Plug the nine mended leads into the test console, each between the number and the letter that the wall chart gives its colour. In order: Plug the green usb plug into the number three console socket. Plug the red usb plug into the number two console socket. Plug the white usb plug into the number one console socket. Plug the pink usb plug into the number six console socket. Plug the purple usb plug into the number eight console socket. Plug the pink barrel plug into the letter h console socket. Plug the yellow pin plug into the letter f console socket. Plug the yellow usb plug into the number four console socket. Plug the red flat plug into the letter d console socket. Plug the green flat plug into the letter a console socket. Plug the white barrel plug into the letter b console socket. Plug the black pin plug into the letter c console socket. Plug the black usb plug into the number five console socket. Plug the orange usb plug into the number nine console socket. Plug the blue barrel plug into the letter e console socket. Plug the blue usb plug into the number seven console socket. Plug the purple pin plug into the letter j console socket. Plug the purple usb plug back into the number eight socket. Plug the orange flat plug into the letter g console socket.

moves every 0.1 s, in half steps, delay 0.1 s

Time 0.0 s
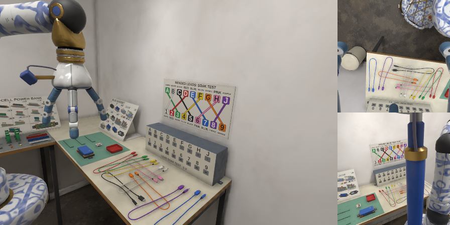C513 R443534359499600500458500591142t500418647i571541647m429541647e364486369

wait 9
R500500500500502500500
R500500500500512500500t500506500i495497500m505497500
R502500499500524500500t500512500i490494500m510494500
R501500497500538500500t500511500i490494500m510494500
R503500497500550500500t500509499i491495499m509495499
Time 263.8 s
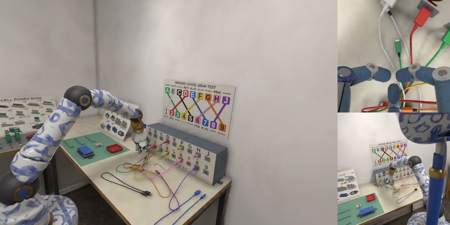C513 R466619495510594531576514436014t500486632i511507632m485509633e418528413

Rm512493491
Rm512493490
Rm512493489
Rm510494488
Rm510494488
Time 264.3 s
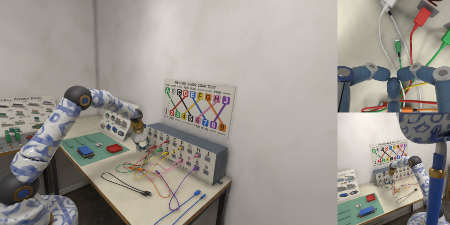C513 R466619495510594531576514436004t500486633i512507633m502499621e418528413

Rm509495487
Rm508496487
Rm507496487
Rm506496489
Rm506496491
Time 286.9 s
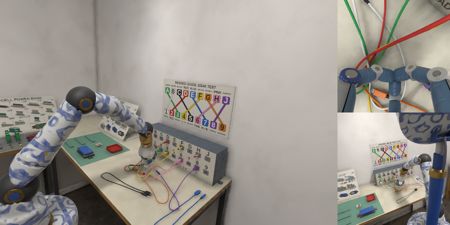C513 R479627472502593537583519448000t500493635i508503635m495505634e429527398

hold
Rt500504497
hold
Ri494498496m503497497
hold
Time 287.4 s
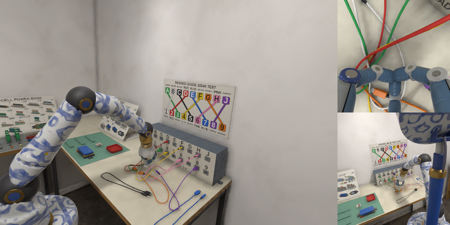C513 R479627472502593537583519448000t500493634i508503634m495505633e429527398

hold
hold
hold
Rt500503497i495498496
hold
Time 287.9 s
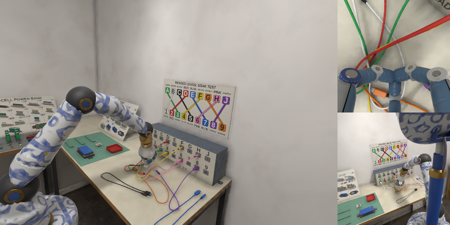C513 R479627472502593537583519448000t500493634i508503634m495505633e429527398

hold
hold
hold
hold
Rm502497498
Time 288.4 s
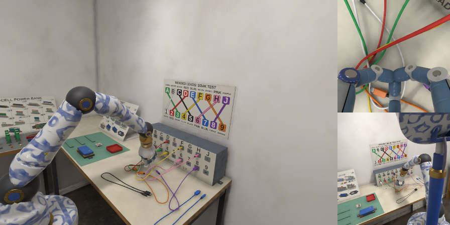C513 R479627472502593537583519448000t500493634i508503634m495505633e429527398

hold
hold
hold
hold
hold
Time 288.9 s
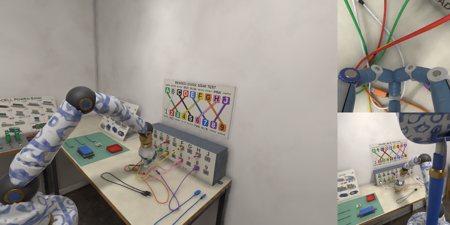C513 R479627472502593537583519448000t500493634i508503634m495504633e429527398

hold
hold
Ri495499497
hold
Rt500503498m502498498
